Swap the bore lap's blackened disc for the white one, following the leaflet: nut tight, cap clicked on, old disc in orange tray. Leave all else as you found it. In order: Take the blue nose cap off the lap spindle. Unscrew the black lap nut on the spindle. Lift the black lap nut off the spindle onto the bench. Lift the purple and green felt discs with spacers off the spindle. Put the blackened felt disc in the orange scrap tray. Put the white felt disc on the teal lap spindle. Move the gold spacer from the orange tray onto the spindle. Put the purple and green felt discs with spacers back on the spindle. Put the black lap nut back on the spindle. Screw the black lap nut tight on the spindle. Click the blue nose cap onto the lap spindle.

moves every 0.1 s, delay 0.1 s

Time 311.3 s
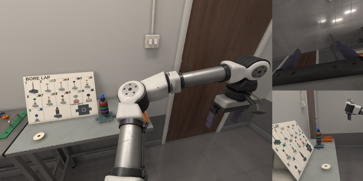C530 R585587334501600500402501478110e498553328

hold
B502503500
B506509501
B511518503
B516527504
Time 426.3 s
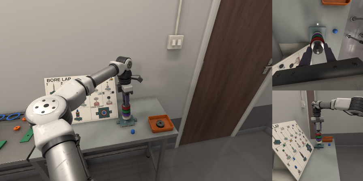C530 R485601388500600500551500414037e442555310

R500500500500447501500
R500500500500446501500
R500500500500446501500e500497498
R500500500501447500500e498501499
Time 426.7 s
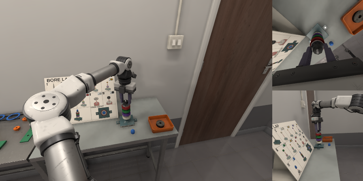C530 R484601388500600500597500475037e443551309

R501500500501447500500
R500500500500447501500e501497499
R500499500499446501500e501502501
R500500500500446500500
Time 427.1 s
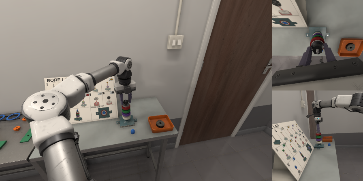C530 R485601388500600500586500550037e443551308

R500500500500447500500e500499499
R500499499500447501500e499503501
R500500500500448501500
R500501500500464500500
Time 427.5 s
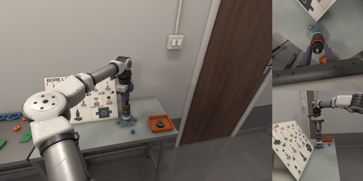C530 R485600388500600500526500597037e443551309

R500500500500485500500
R500500500500497500500
R500500500500500500463
hold
hold
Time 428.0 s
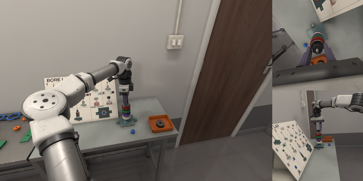C530 R485601388500600500503500600037e443550308

hold
hold
hold
R500500501500501500500
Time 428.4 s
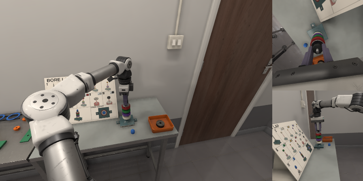C530 R485601388500600500503500600027e443550308

R500500501500517500500
R500500501500538500500
R500500501500550500500
R500500501500553500500
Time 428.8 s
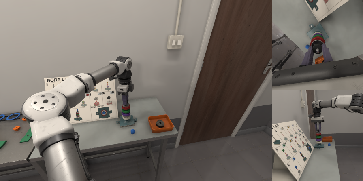C530 R485601388500600500529500596027e443552309

R500500501500554499500
R500500501500554499500
R500500501500553499500
R500500501500553499500
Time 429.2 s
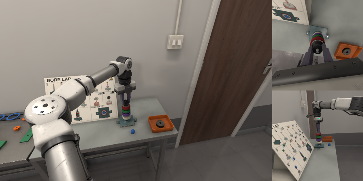C530 R484601388500600500587500548027e442555310

R501500501500553499500
R501500501499553499500
R501500501499554499500
R501500501500554499500
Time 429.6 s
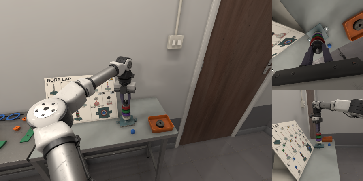C530 R484601388499600500597501474027e442559311

R501500501500553499500
R501500501499553499500
R501500501499554499500
R501500501499554499500
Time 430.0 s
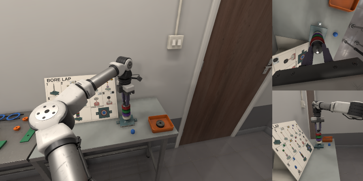C530 R484601388499600500551501414027e441561311

R501500501499553499500e501498500
R501500501499553499500
R501500500499554499500
R501500500498554499500
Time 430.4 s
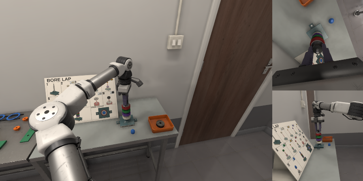C530 R484601388499600501476501403027e441562311

R501500500498553499500
R501500500499553499500e502499502
R501500500499553500500e502492499
R501500500499553500500
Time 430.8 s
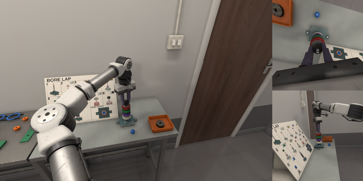C530 R484601388500600501415500448027e441563312

R501500500499553500500
R501500500499552500500
R501500500499536500500
R501500500499515500500
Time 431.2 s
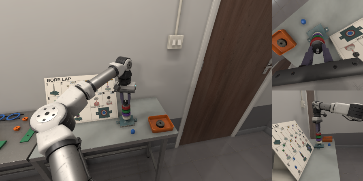C530 R484601388500600501402500522027e441564312

R500500500499503500500
hold
R500500500499500500514
R501500500499500500510
hold
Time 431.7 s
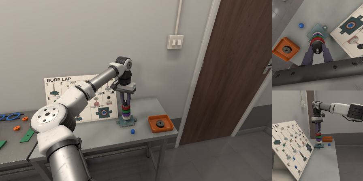C530 R484601388500600501406500535027e441564312

hold
hold
hold
R499500500500498500500
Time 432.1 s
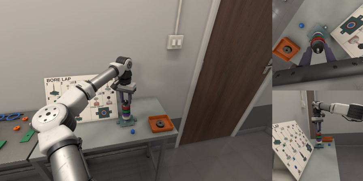C530 R485601388500600500406500535037e441564312

R499500500500482500500
R500500500500461501500
R500500500500449501500
R500500500500447500500
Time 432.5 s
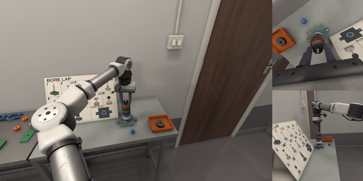C530 R485601388500600500400500499037e441563312

R499500500500447500500
R500500500500446500500
R500500500500446500500
R500500500500447500500
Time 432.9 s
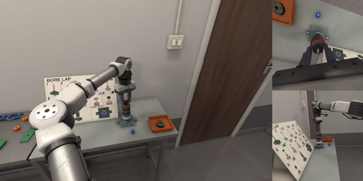C530 R485601388500600500430500428037e441561311

R500500500500447501500
R500500500500446501500
R500500500500446500500
R500500500500447500500e502488496
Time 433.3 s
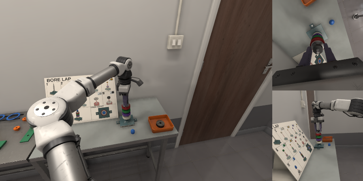C530 R484601388500600500501500400037e442557310

R500500500500447500500
R500499500500446501500
R500500500500446501500
R500500500500447501500
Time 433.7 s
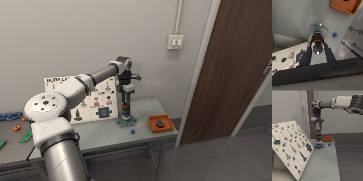C530 R485601388500600500572500430037e443553309

R500500500501447500500e499500500
R500499500501447500500
R500501500500446500500e500499499
R500500500500446501500e499504501
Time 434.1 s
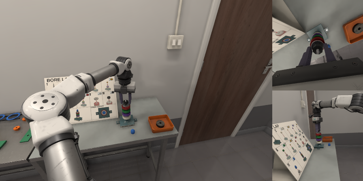C530 R485601388500600500600500501037e443551308

R500500500500447501500
R500500500500447500500
R500500500500446500500e499503501
R500500500500446501500
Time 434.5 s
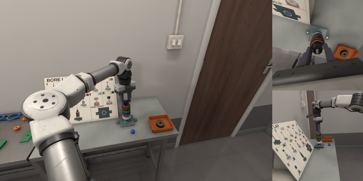C530 R485601388500600500570500571037e443550308

R500501500500447501500e501499500
R501499500500447501500e500503501
R500499499500446500500
R499500500500448500500
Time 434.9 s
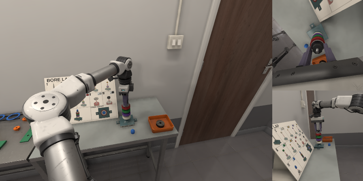C530 R485601388500600500499500600037e443551309

R499500500500464500500
R501500500500485500500
R500501500500497500500
R500500500500500500463
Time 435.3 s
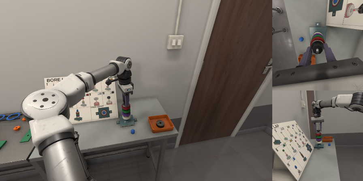C530 R485601388500600500458500591037e444550308

hold
hold
hold
R500500501500502500500
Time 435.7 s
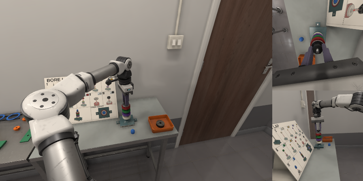C530 R484601388500600500458500591027e444549308

R500500501500519500500
R500500501500541500500
R500500500500554500500
R500500500500557499500
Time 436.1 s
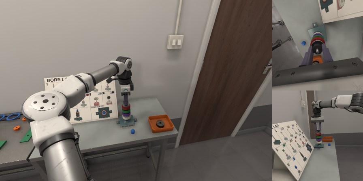C530 R484601388500600500495500600027e443551309

R500500501500557499500
R501500501500557499500
R501500501500557499500
R501500500500557499500
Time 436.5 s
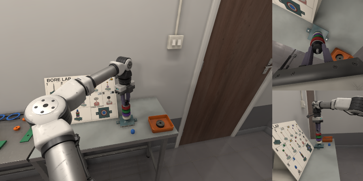C530 R484601388499600500571500570027e442555310

R500500500499557499500
R501500500499558499500
R501500501499557499500
R501500501499557499500
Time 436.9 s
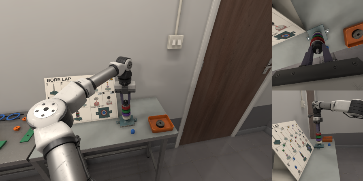C530 R484601388499600500600501494027e441559310

R501500501499557499500
R501500500499557499500
R501500500499557499500
R501500500499557499500e500501500
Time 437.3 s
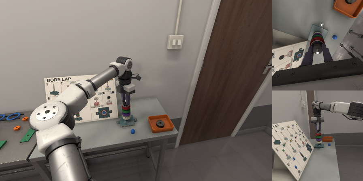C530 R484601388499600500563501422027e441562311

R501500501499557499500
R501500501499557499500
R501500501499558499500
R501500501499558499500
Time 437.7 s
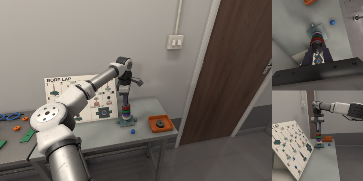C530 R484601388499600501485501401027e441563312

R501500500498557499500e502493499
R501500500498557499500
R500500501499557500500
R501500501499557500500
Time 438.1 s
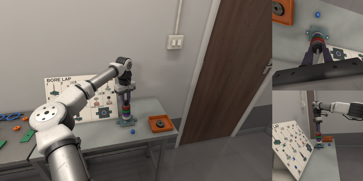C530 R484601388500600501416500445027e441562311

R501500501499557500500
R501500501499556500500
R501500501499538500500
R501500501499516500500
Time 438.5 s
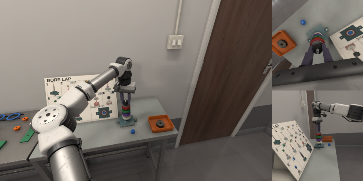C530 R484601388500600500402500522027e441565312

hold
hold
R500500500500500500500
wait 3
R500500500500500500515
R500500500500500500510
hold
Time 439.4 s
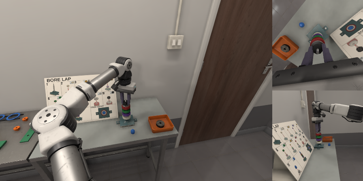C530 R484601388500600500404500529027e441565312

hold
hold
R500500500500486500500
R501500501500465500500
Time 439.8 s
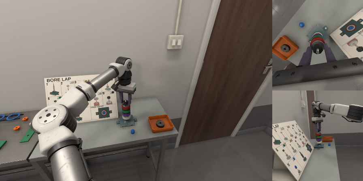C530 R484601388500600500404500529037e441565312

R500500501500451500500
R500500500500447500500
R500500500500446500500
R500500500500446501500
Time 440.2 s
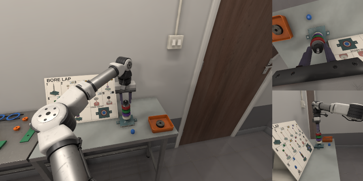C530 R485601388500600500405500468037e441563312

R500500500500446501500
R500500500500447500500
R500500500500447500500
R500500500500446500500
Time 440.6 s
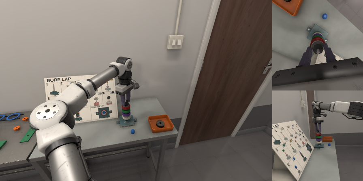C530 R485601388500600500456500410037e441561311

R500500500500446500500
R500500500500447500500
R500500500500447501500
R500500500500446501500
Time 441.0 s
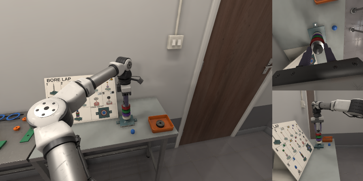C530 R485601388500600500532500405037e442558310

R500500499500446500500
R499500500500447500500
R500500500500447501500
R500500500500446501500
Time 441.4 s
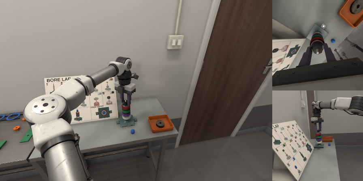C530 R484601388500600500590499456037e442554309

R501499500501446501500
R500500500501447501500e499502500
R500500500500447500500
R499501500500446500500
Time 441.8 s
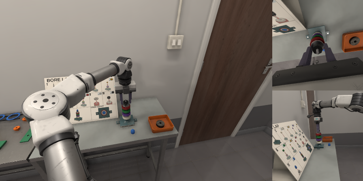C530 R485601388499600500595500532037e443551309

R500499500500446501500e500500500
R501499500500447500500
R500501500500447500500e500499500
R499500500500446501500e499503501
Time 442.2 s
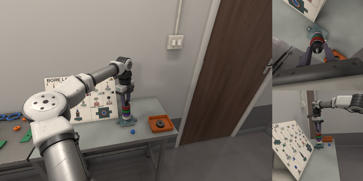C530 R485601388500600500544500590037e443551309

R500500500500446501500
R500500500500447500500
R500500500500460500500e501496498
R500500500500481500500
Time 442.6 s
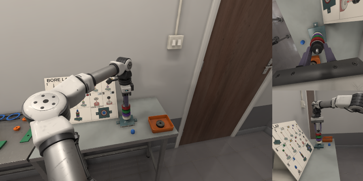C530 R485601388500600500468500595037e443550308

hold
R500500500500500500463
hold
hold
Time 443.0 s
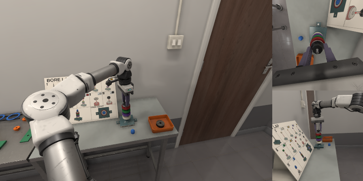C530 R485601388500600500452500588037e443550308

hold
hold
hold
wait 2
R500500500500522500500
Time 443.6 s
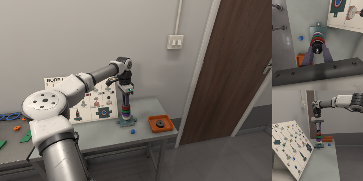C530 R485601388500600500452500588027e443550308

R500500500500544500500
R500500500500554500500
R500500500500554499500
R500500501500554499500
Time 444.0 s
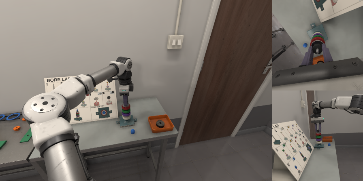C530 R485601388500600500511500599027e443553309

R500500501500554499500
R500500501499554499500
R500500501499554499500
R500500501500554499500
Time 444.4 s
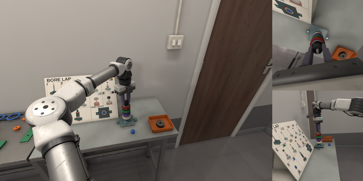C530 R485601388500600500578500562027e442557310

R500500501500554499500
R500500501499554499500
R501500501499554499500
R501500501500554499500
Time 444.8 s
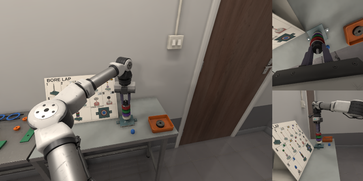C530 R484601388500600500599500488027e441560311

R501500501500554499500
R501500501500554499500
R501500501499553499500
R501500501499546499500e501500501
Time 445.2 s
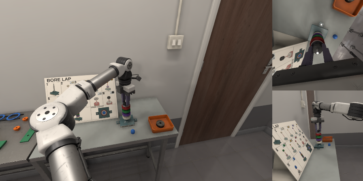C530 R484601388499600501561501421027e441562311

R501500501499537499500e501494498
R501500501499528499500
R501500501499522499500
R501500501499519499500
